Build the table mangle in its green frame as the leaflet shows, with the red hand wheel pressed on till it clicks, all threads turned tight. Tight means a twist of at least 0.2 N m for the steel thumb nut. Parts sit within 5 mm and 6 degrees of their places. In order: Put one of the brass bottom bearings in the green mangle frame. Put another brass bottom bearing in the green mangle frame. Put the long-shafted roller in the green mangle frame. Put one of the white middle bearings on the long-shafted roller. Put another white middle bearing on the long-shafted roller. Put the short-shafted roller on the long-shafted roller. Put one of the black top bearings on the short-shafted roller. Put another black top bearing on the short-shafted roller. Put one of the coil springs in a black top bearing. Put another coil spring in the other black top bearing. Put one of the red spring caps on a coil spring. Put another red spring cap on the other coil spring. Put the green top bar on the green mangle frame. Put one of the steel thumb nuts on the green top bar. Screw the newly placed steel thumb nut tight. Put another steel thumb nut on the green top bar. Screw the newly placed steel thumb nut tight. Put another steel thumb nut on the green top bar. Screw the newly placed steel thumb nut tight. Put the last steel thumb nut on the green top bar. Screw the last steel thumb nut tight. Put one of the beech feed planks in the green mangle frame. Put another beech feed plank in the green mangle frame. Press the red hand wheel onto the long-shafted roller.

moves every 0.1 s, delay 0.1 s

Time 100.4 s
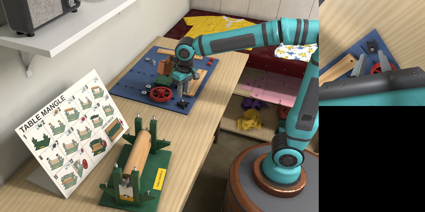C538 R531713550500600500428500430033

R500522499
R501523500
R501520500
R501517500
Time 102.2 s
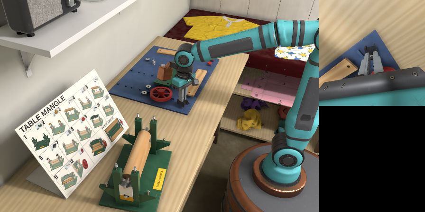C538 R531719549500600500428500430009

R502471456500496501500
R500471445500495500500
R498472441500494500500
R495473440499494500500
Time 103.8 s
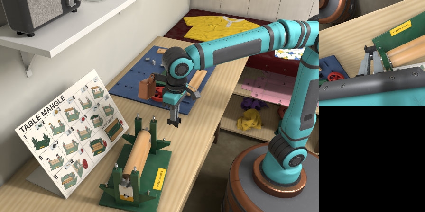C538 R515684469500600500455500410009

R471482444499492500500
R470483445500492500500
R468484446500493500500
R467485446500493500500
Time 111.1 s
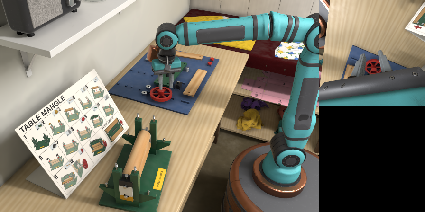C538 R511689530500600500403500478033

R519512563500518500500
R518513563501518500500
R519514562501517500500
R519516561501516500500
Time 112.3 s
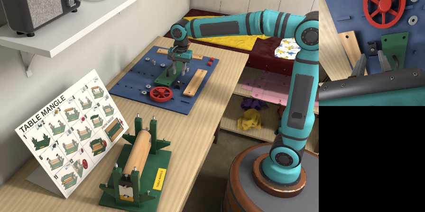C538 R529710590499600499406500533033

hold
hold
hold
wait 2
R500499498
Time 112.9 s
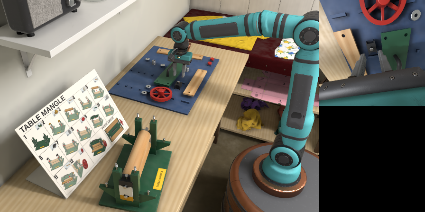C538 R529713591500600500406500534033

R500500498
hold
hold
hold
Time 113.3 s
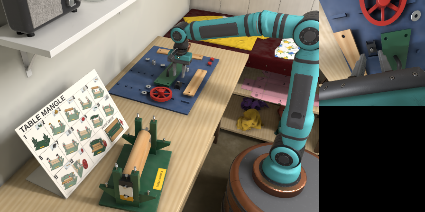C538 R529713591500600500406500534033

R501506499
R501514499
R501522499
R501523499
R501520499
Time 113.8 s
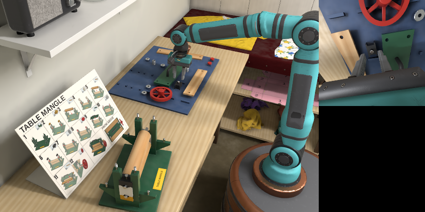C538 R529717590500600500406500534033

R501516499
R501509500
hold
hold
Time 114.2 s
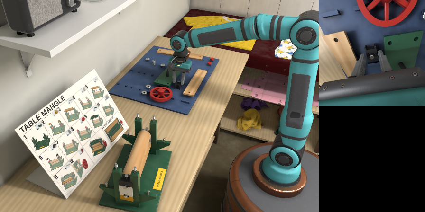C538 R529724590500600500406500534033

R501499499500500500467
hold
hold
hold
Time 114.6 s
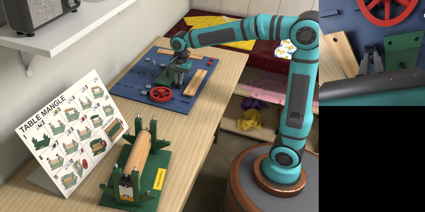C538 R529724590500600500406500534010

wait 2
R500489499
R500479498
R498470492500497500500
R495468483500494500500
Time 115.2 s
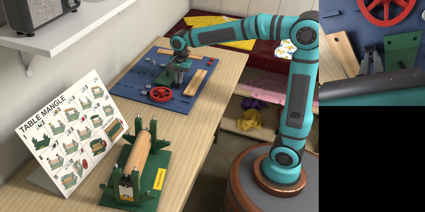C538 R529722590500600500406500534009

R490468468500488500500
R486467457500484500500
R484468448500480500500
R483469446500479500500
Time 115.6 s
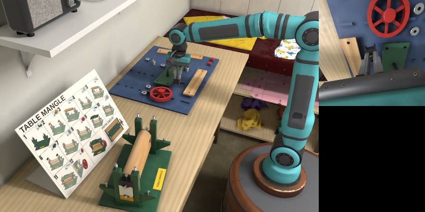C538 R526710581500600500403500523009

R483471446499478500500
R484474448499478500500
R484476450499477500500
R485477451499477500500
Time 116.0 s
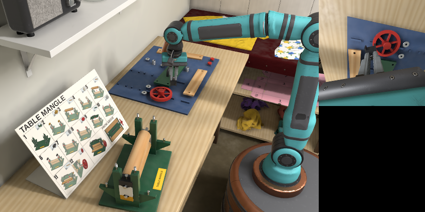C538 R519699560500600501400500493009

R485478452499477500500
R485479453499478500500
R485481454500478500500
R485481454500478501500
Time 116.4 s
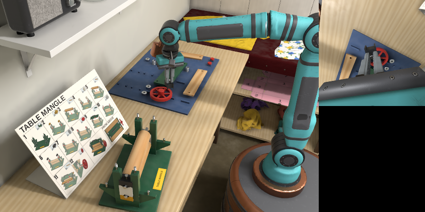C538 R514693545501600500405501468009

R486482454499477501500
R486481454499477500500
R486482454499477500500
R485482453499478500500
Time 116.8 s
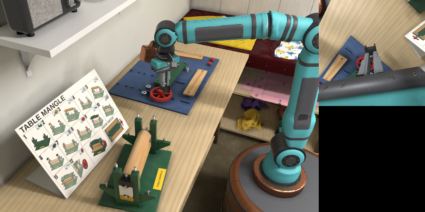C538 R509686529500600500418500443009

R486482452499478500500
R485482451499478500500
R484482450500478500500
R483482448500478500500
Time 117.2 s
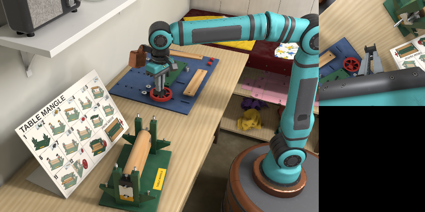C538 R503680512500600500437501423009

R482482444499478500500
R482484442499478500500
R482487443499480501500
R484492447499483501500
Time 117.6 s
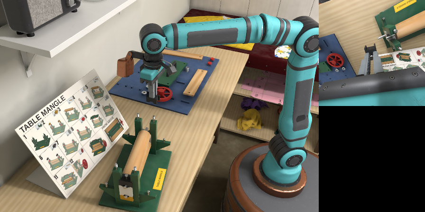C538 R496674492501600501460501408009

R488499459499488500500
R492505473499492500500
R496505487
hold
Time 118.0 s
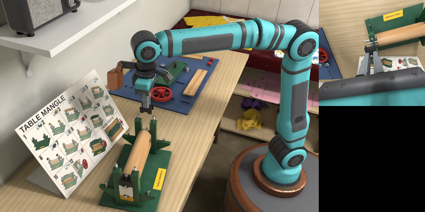C538 R491674476500600500477500403009

R501499500500500500500
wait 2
R501499501
hold
R502499502
hold
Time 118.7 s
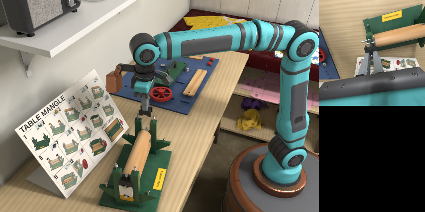C538 R491675475500600500478500402009

R502498502
hold
hold
R501508501500500500506
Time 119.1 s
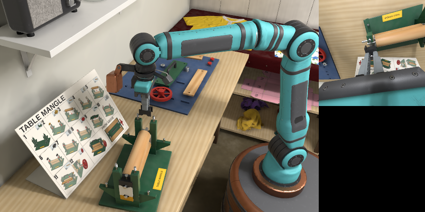C538 R491675475500600500478500402009

R501516501
R501521501
R501519501499500500506
R501516501
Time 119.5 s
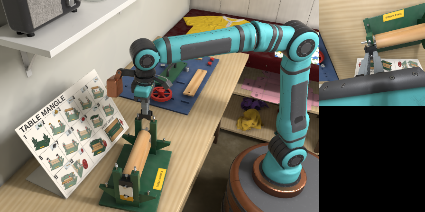C538 R491681475501600500478500402010

R501515501
R501518501
R501522501
R501525501
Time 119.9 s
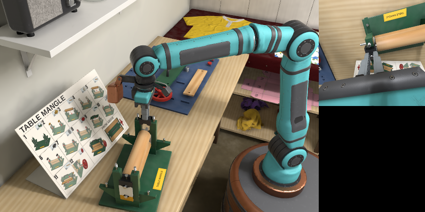C538 R491687475501600499478499402010

R501525501
R502520501
R502515501
hold
